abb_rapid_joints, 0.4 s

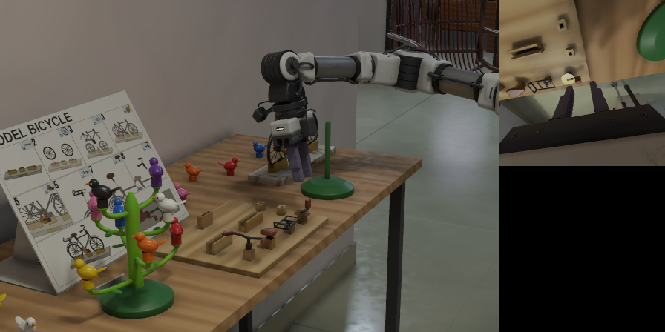R joints 28 92 -82 95 -73 101 70, 690 188 105, -23 4 -97, -1 -100 -4, 30. Torso joints 572. Camera -1 1675 637, 46 -84 -30, -88 -48 -2
MoveAbsJ [27.8,92.4,-82.1,95.2,-73.4,100.6,70.0], vmax, fine, tool0;
g_MoveTo 30.4;
Set_torso [571.8];

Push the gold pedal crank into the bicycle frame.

MoveAbsJ [26.3,91.2,-83.1,93.7,-73.0,100.2,69.9], vmax, fine, tool0;
